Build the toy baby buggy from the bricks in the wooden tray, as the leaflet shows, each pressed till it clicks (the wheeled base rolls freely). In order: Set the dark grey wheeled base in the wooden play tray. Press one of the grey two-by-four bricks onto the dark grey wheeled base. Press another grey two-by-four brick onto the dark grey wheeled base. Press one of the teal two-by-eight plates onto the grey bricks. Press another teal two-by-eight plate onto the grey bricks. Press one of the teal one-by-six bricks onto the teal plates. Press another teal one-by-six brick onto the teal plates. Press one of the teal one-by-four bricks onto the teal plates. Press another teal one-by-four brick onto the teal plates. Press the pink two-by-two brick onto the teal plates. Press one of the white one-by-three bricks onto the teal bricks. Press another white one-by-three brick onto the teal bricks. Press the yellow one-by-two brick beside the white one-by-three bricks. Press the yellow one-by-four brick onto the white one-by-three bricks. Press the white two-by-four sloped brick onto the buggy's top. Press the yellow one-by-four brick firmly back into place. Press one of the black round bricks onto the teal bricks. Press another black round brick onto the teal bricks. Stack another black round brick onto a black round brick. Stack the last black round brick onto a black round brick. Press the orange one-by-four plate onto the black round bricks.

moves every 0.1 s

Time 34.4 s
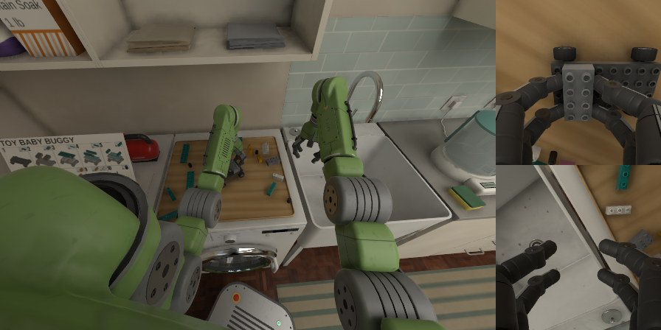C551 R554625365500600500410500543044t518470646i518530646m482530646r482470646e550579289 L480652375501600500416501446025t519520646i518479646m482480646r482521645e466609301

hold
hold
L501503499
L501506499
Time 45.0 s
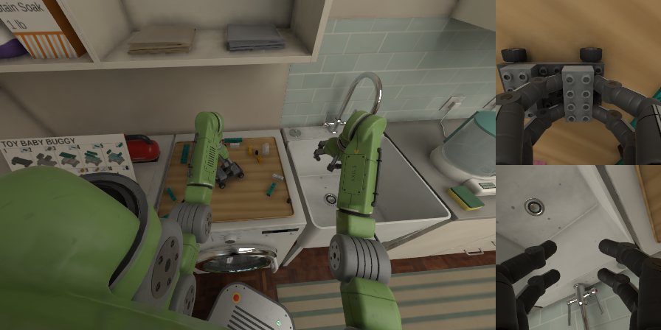C551 R574627361508591542414484549044t518470646i518530646m482530646r482470646e557607268 L467653365501600499415501447025t519520646i518479646m482480646r482521645e460611291

hold
L500501498
hold
hold
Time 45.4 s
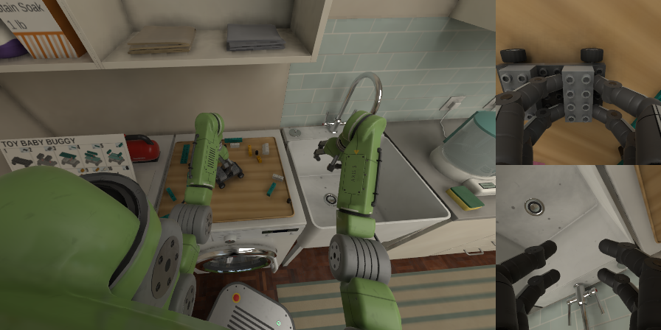C551 R574627361508591542414484549044t518470646i518530646m482530646r482470646e557607268 L467653365501600500415501447025t519520646i518479646m482480646r482521645e460612291

hold
L501504499
L501507499
L500510498
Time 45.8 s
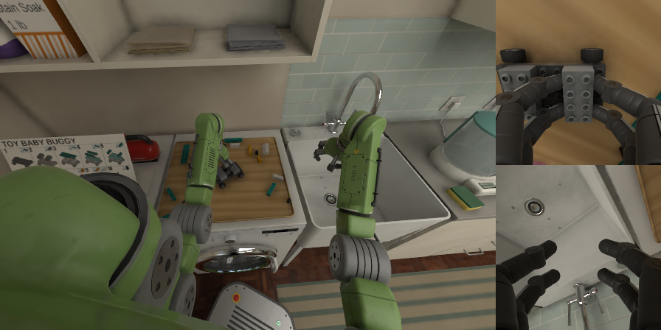C551 R574627361508591542414484549044t518470646i518530646m482530646r482470646e557607269 L467654366501600500415501447025t519520646i518479646m482480646r482521645e460612292

L499513498
L499515498
L500516498
hold
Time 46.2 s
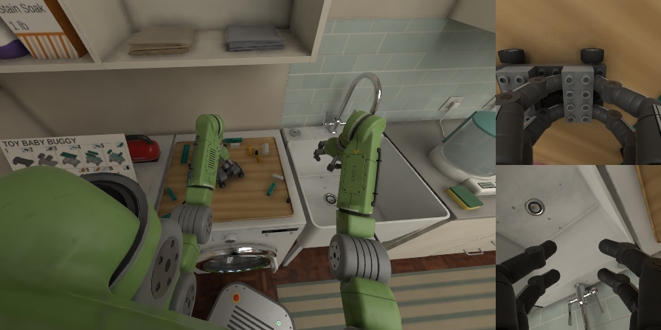C551 R574627362508590542414484549044t518470646i518530646m482530646r482470646e557608270 L467655367501600501415501447025t519519645i518479645m482480646r482521645e460613293

L499516497499500500500
hold
L498516497
hold
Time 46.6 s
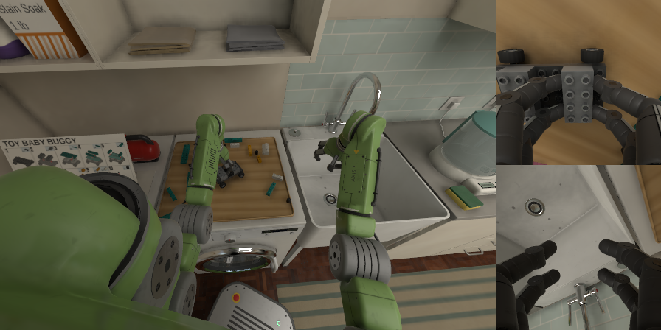C551 R574627362507590542414484549044t518470646i518530646m482530646r482470646e557607270 L467655367501600501415501447025t519519645i518479645m482480646r482521645e460613293

L498514497
L498510497
L498505497
L499501497
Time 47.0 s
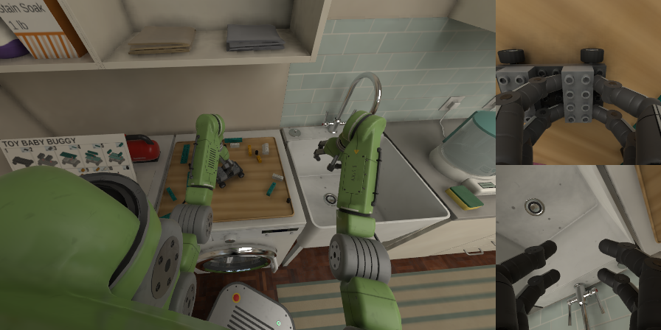C551 R574627362508591542414484549044t518470646i518530646m482530646r482470646e557607269 L467654366501600500415501447025t519519645i518479646m482480646r482521645e460613292

L499499498t500485494i500522492m500523491r500479492
Lt500499500i500501500m500501500r500499500
Lt500501500i500499500m500499500r500501500
Lt500501500i500499500m500499500r500501500
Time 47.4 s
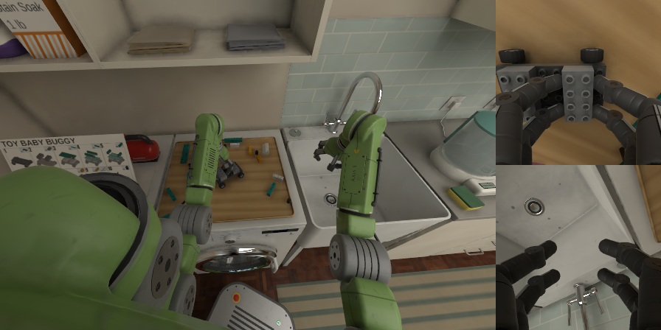C551 R574627361508591542414484549044t518470646i518530646m482530646r482470646e557607268 L467654365501600500415501447029t519521646i518477646m482478646r482523646e460612291

Lt500501500i500499500m500499500r500501500
Lt500502500i500498500m500498500r500502500
Lt500505500i500496500m500494500r500505500
Lt500506500i500496500m500493500
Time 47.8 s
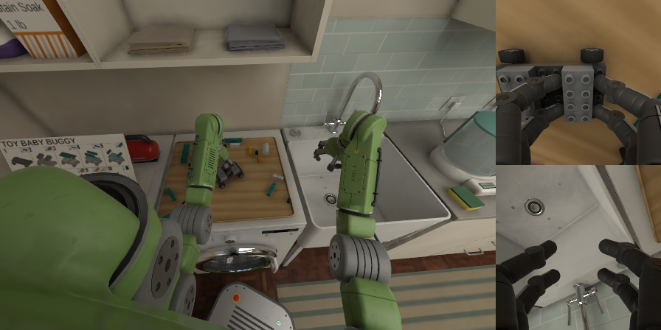C551 R574627361508591542414484549044t518470646i518530646m482530646r482470646e557607268 L467654365501600500415501447034t519524646i518475646m482476646r482525646e460612291

Lt500504500m500493500r500504501
Lm500494500
L501493499r500500501
L502480500
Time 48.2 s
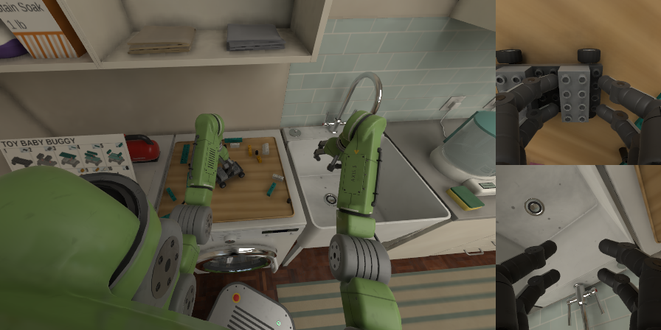C551 R574627361508591542414484549044t518470646i518530646m482530646r482470646e557607268 L467653365501600500415501447041t519528646i518472646m482469646r482529647e460612291

Re500501501 L511471509500502501500m500501500e505476513
L524471521500504501500m500503501
L531478528500505500500
L529488526500505500500
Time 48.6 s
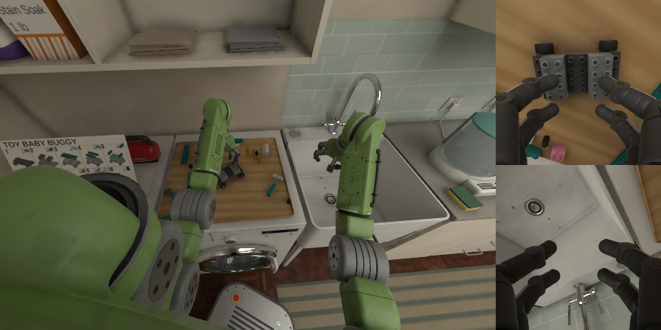C551 R574628361508591542414484549044t518470646i518530646m482530646r482470646e557609269 L475644373500600500413500451041t519528646i518472646m482470647r482528647e464604300

L520495518501504500500m500501500
L510498507
hold
hold
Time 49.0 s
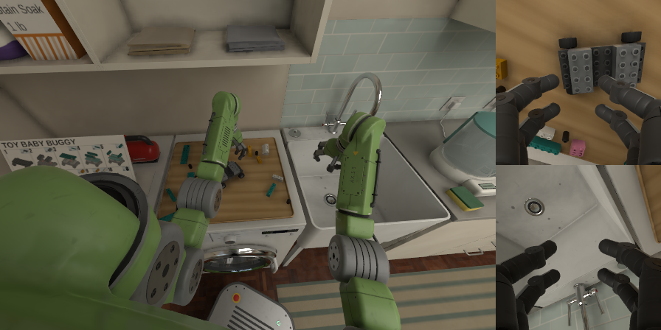C551 R574628361508591542414484549044t518470646i518530646m482530646r482470646e557609268 L480643377500600500411500454041t519528646i518472646m482471647r482528647e466602304

hold
Lt500503501i500498501m500498500r500503500
Lt500514504i500487503m500487503r500513503
Lt500529504i500471503m500471503r500530503
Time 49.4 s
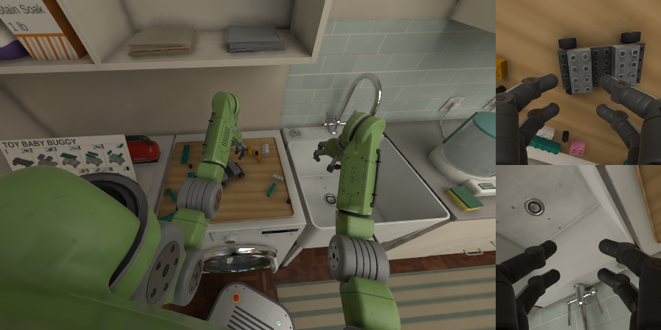C551 R574628361508591542414484549044t518470646i518530646m482530646r482470646e557609268 L480643378500600500411500454049t519533648i518468648m482468648r482532648e466602304

Lt500536500i500464500m500462500r500539500
Lt500529497i500467497m500468497r500533497
Lt500517496m500481496
Lt500510498
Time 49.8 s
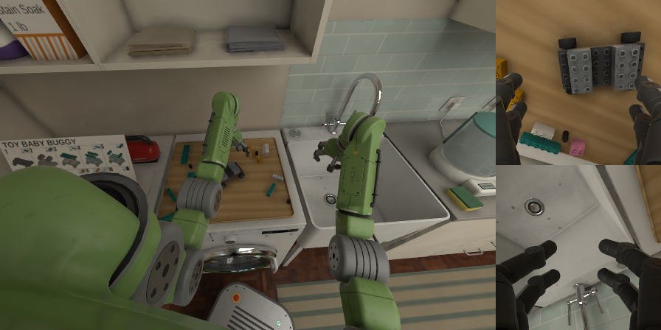C551 R574628361508591542414484549044t518470646i518530646m482530646r482470646e557609268 L480643378500600500411500454126t519570647i518429647m482429648r482572648e466602304

Lr500502499
Lt500502500
L499499499t500495500i500502500m500502500r500498500
L489500503500502500500t500490500i500508500m500508500r500492500
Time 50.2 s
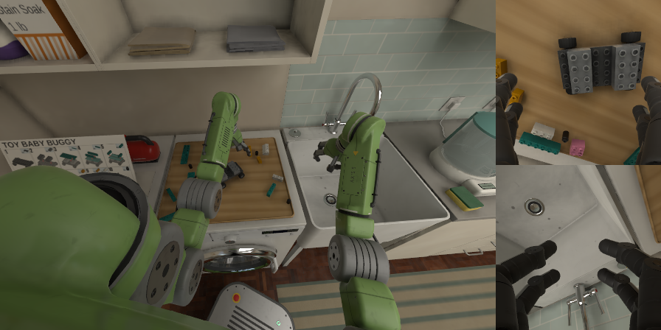C551 R574628361508591542414484549044t518470646i518530646m482530646r482470646e557609268 L480643378500600500411500454126t519574647i518427647m482427647r482573647e466602304

L476501508500505500500t500488500i500512500m500512500r500489500
L460503515500508500500t500490500i500511500m500511500r500489500
L448505520500510500500t500492500i500511500m500511500r500490500
L440508523500511500500t500494500i500511500m500511500r500490500
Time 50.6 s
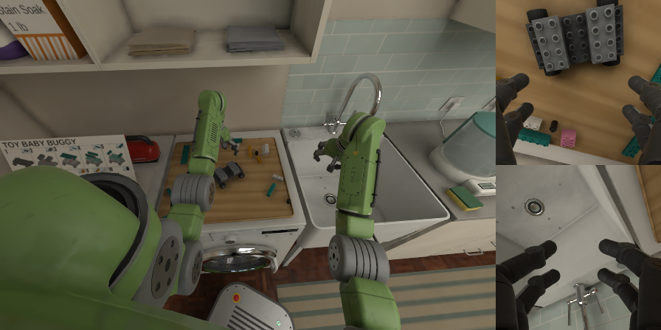C551 R574628361508591542414484549044t518470646i518530646m482530646r482470646e557609268 L465644384500600500407500463103t519560647i518441647m482441647r482560647e460601309

L438509523501511500500t500495500i500511500m500511500r500490500
L439511523501511500500t500494500i500511500m500511500r500490500
L440512522501511501500t500493499i500511496m500511495r500490498
L441514522501511501500t500492499i500511491m500512491r500490494
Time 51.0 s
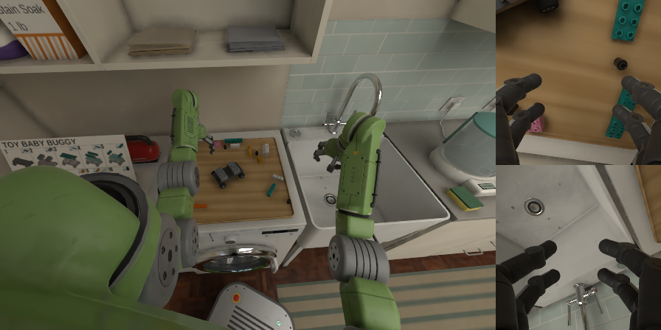C551 R574628361508591542414484549044t518470646i518530646m482530646r482470646e557609268 L439649394501600499402501479082t519552647i518455646m482455646r482547647e449598318

Re500500501 L443515522501511501500t500492500i500512486m500512486r500488489e472482524
L453513518501509501500t500492496i500511487m500512488r500487485
L465509513502507501500t500491492i500511492m500511492r500489489
L481504506t500491489i500503497m500503497r500491494
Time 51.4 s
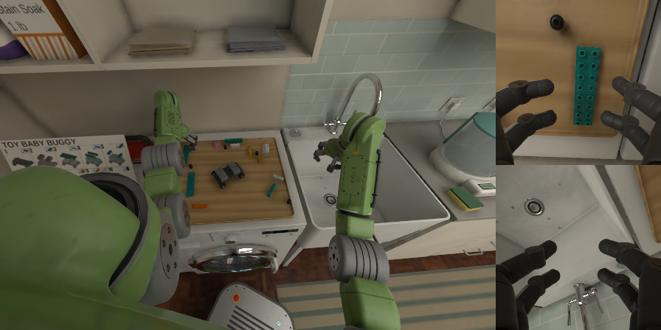C551 R574628361508591542414485549044t518470646i518530646m482530646r482470646e557609268 L420655402501600499400500492055t519541643i518470631m482471631r482531632e439591327

L494500501t500488488i500504500m500503500r500497499
Lt500490492i500503500m500502500r500497500
Lt500492496
L501499498500500500500t500500503i500506498m500506498r500493498
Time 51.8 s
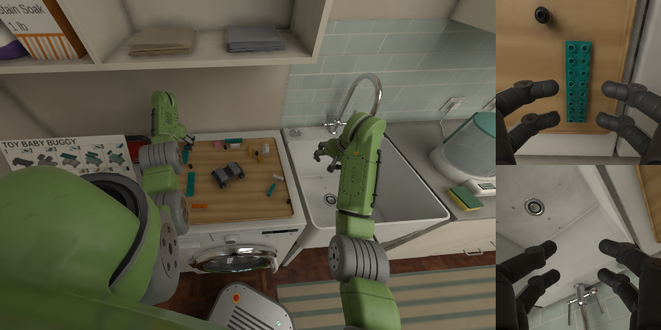C551 R574628361508591542414484549044t518470646i518530646m482530646r482470646e557609268 L418655403500600500400500493038t519528631i518474631m482474631r482527631e438591328

Lt500506503i500501500m500501500r500499500
Lt500500498i500499500
Re500503504 L501503499e500506502
L501510499t500497497e500508503
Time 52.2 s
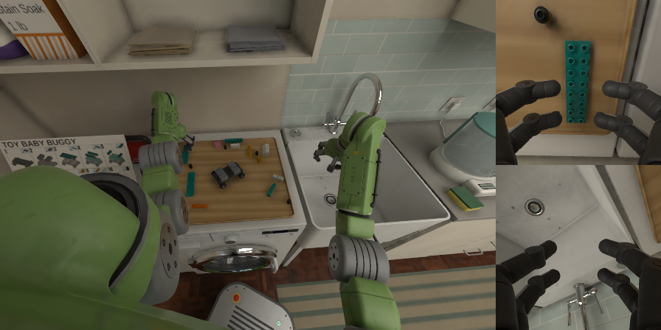C551 R574627361508591542414485549044t518470646i518530646m482530646r482470646e557608268 L418655403500600500400500493038t519529631i518475630m482475631r482525631e438591328

L501518499t500497499m500499500
L501519499t500497500
L501519498
L501513498
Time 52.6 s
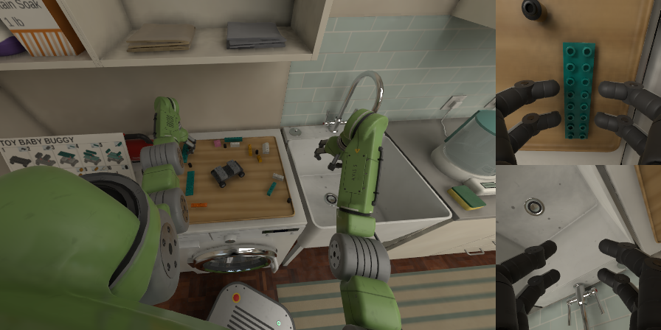C551 R574626361508591542414485549044t518470646i518530646m482530646r482470646e557608269 L418662403500600500400500493036t519526630i518474631m482474631r482525631e438593328

L501507498
hold
hold
Lt500498500i500502500m500502500r500498500
Lt500496500i500505500m500505500r500495500
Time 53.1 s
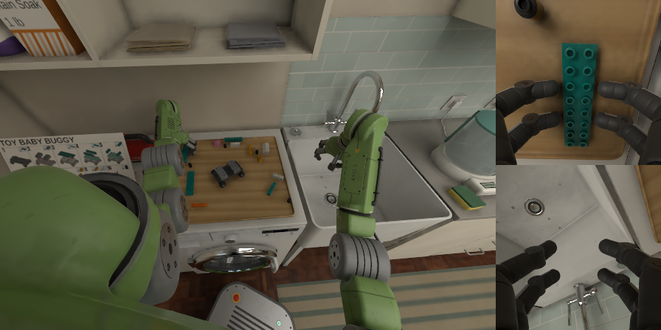C551 R574626361508591542414484549044t518470646i518530646m482530646r482470646e557608269 L418664403500600500400500493035t519525630i518475630m482475631r482525631e438594328

Lt500496500
Lt500497500i500505500m500505500r500495500
Lt500498500i500505500m500505500r500495500
Lt500498500i500505500m500505500r500495500
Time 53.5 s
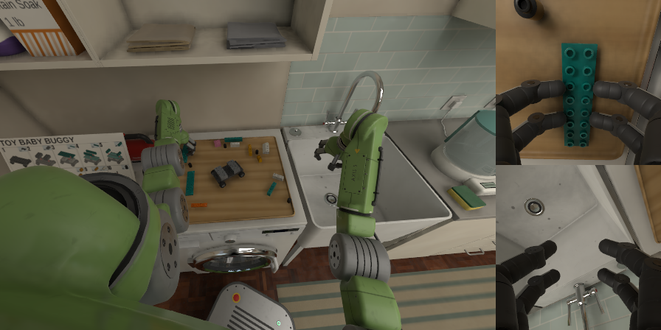C551 R574626361508591542414484549044t518470646i518530646m482530646r482470646e557608269 L418664403500600500400500493024t519521630i518481630m482481631r482519631e438594328

Lt500497500i500505500m500505500r500495500
Lt500496500i500499500m500505500r500499500
L500499498t500496500i500499499m500500499r500500499
Lt500500499i500503499m500503498r500496498
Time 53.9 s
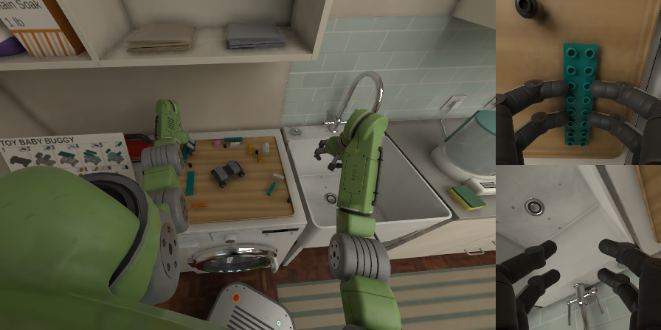C551 R574626361508591542414484549044t518470646i518530646m482530646r482470646e557608269 L418664403500600500400500493020t519518631i518482631m482482632r482518631e438594328

Lt500497498i500508497m500508496r500492497
Lt500495497i500512495m500513494r500488495
Lt500494497i500513494m500514493r500487494
Lr500487493
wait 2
L503488496
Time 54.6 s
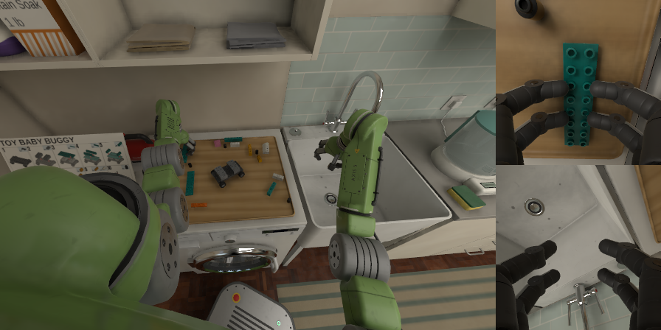C551 R574626361508591542414484549044t518470646i518530646m482530646r482470646e557608269 L418664403500600500400500493020t519518630i518483630m482483631r482518631e438594328

L507477493500502500500
L520469486500510500500
L534469477500519500500
L545473470500524500500
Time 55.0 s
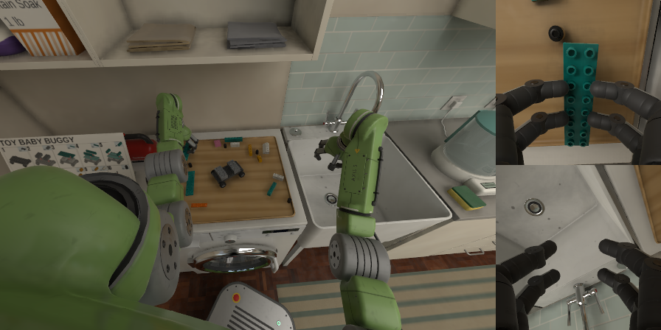C551 R574626361508591542414485549044t518470646i518530646m482530646r482470646e557608268 L426654398500600500400500506020t519518631i518483631m482483631r482518631e443596322

L550478467500526500500
L552483465499527500500
Re500501501 L553486465499527499500e524497469
L553489465499527499500
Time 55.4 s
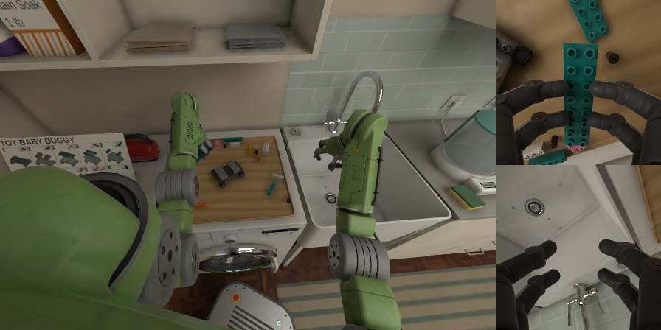C551 R574626361508591542414484549044t518470646i518530646m482530646r482470646e557608269 L446647384500600501410499543020t519518631i518483631m482483631r482518631e453598308

L552492465499528500500
L552495465498528500500e519506475
L549496468499527500500e516510478
Re500497500 L539502474499521500500e512515484
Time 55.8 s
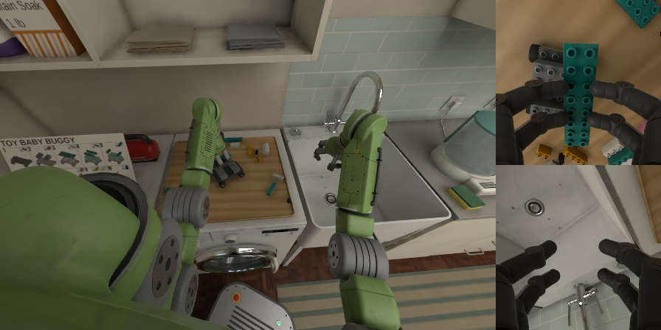C551 R574626361508591542414484549044t518470646i518530646m482530646r482470646e557608270 L467644371500600501433499574020t519518631i518483631m482483631r482518631e461600295

L528508481499514500500e508513489
Re500497500 L516511489499507499500e504510495
Re500498501 L507510495499503499500e502508499
L502505498
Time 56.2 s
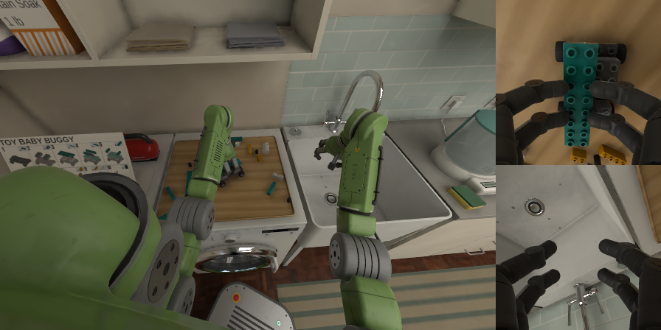C551 R574625361508591542414485549044t518470646i518530646m482530646r482470646e557607269 L475647366500600500443500582020t519518631i518483631m482483631r482518631e463604292

hold
hold
hold
hold
L501502499
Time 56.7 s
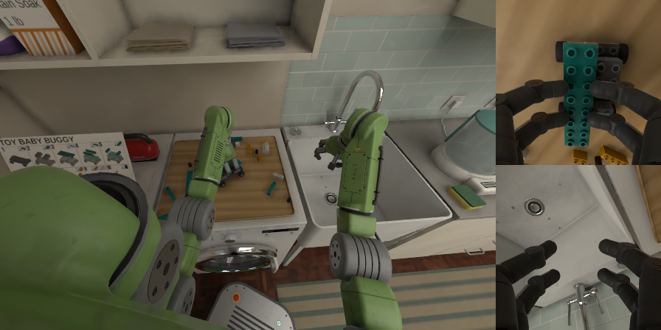C551 R574625361508591542414484549044t518470646i518530646m482530646r482470646e557606269 L475648366500600500443500582020t519518631i518483631m482483631r482518631e463604292

L502505500500500501500
L502506500
L501505499
L500502498501500500500
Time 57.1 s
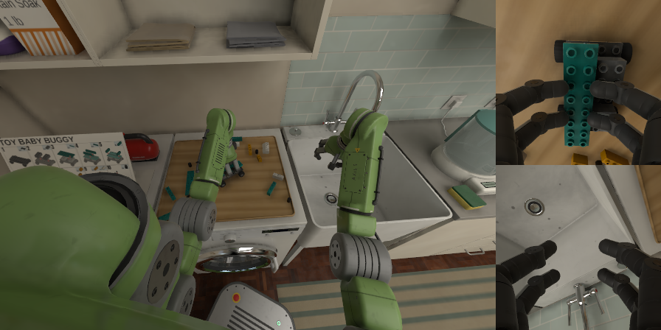C551 R574625361508591542414484549044t518470646i518530646m482530646r482470646e557606269 L475650366499600500443500582020t519518631i518483631m482483631r482518631e463606292

hold
hold
L500501499
hold
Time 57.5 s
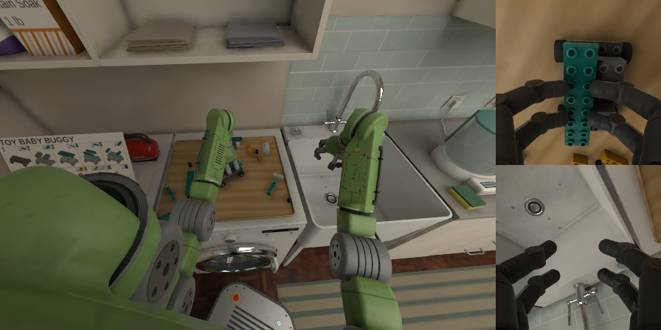C551 R574625361508591542414484549044t518470646i518530646m482530646r482470646e557606269 L475650366499600500443499582020t519518631i518483630m482483631r482518631e463606292

hold
L500504499
L500507499
L500510498
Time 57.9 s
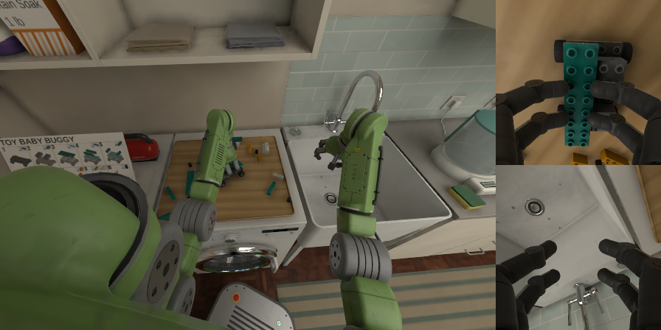C551 R574625361508590542414484549044t518470646i518530646m482530646r482470646e557607269 L476650367499600501443499582020t519519630i518483630m482483631r482518631e463607292

L499513498
L499516499
L499516499
L498515498
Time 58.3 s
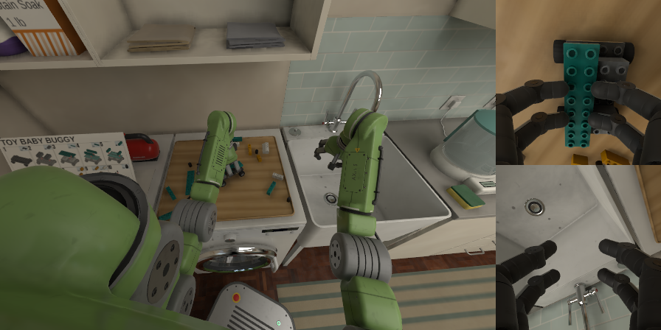C551 R574625362507590542414484549044t518470646i518530646m482530646r482470646e557607270 L476652368499600502443498582020t519519629i518483629m482483630r482518630e463608293

L498515498
hold
hold
hold
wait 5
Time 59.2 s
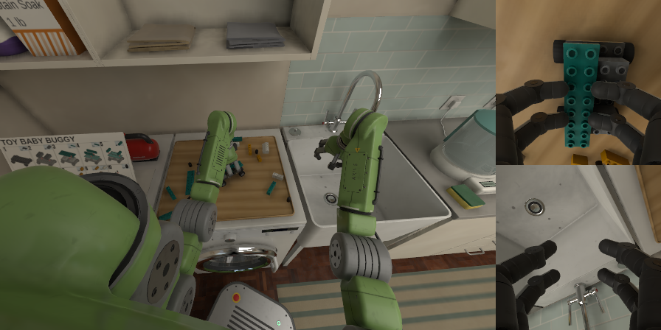C551 R574625362507590542414484549044t518470646i518530646m482530646r482470646e557607270 L476652368499600502443498582020t519519629i518483629m482483630r482518630e463608293

hold
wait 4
L498510498
L498506498
L498502498
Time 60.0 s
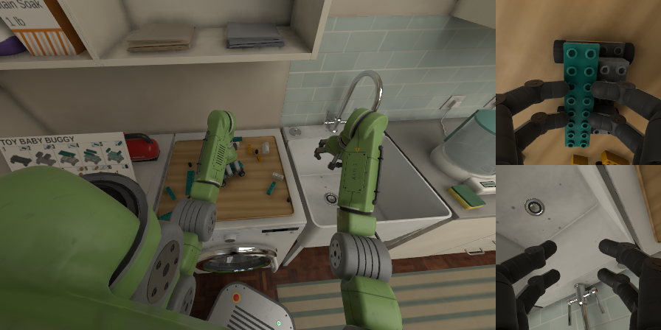C551 R574625362508591542414484549044t518470646i518530646m482530646r482470646e557606270 L476651367499600501443499582020t519519629i518483629m482483630r482518630e463607292

L498499498t500495498i500509497m500510496r500489496
L498498498t500498499i500503499m500504499r500496499
Lt500501500i500500499m500500499r500501500
Lt500502499i500499499m500499499
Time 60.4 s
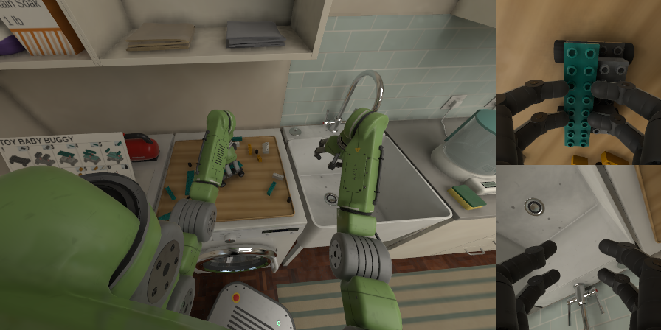C551 R574625361508591542414484549044t518470646i518530646m482530646r482470646e557606269 L475651366499600500443499582020t519519630i518483629m482483631r482518631e463607291

L500499499t500503499i500498499m500498499r500503499
Lt500503500i500497500m500497500r500504500
Lt500505501i500494501m500493500r500506500
Li500494501
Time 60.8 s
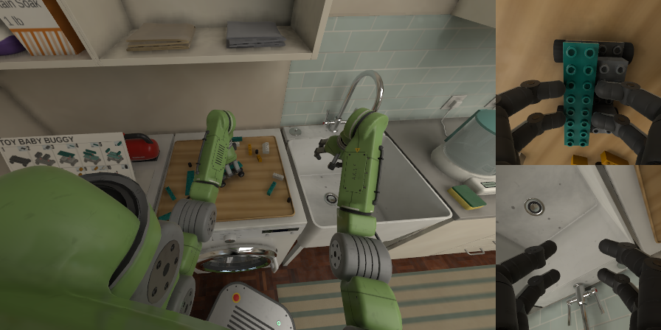C551 R574625361508591542414484549044t518470646i518530646m482530646r482470646e557606269 L475651366499600500443499582029t519524630i518479629m482478630r482523631e463607291

Li500495501m500495500
Lt500501501i500497501
hold
hold
L500497499
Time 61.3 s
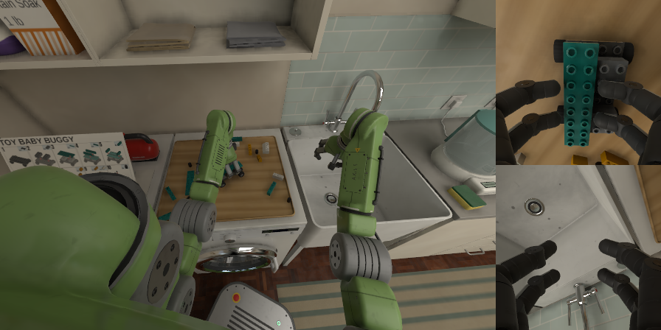C551 R574625361508591542414484549044t518470646i518530646m482530646r482470646e557606269 L475651366499600500443499582035t519526631i518475630m482475630r482525631e463607291

L496488498
L490479498500497500500
L477481496500484500500
L464489495500470500500
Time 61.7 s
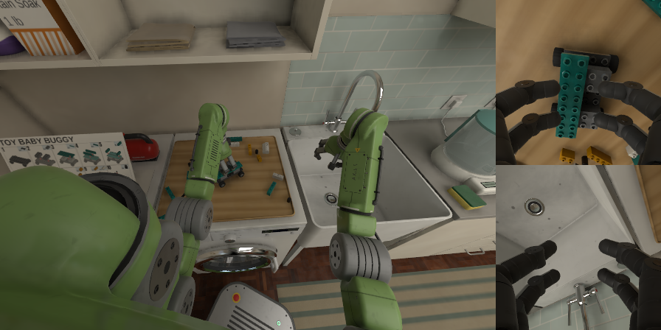C551 R574625361508591542414484549044t518470646i518530646m482530646r482470646e557606269 L469644365499600500431499573035t519526631i518475630m482475630r482525631e461603291

L450501493500460500500
L441509493500455500500
L439516492500454499500
L442517493500457500500e483510498
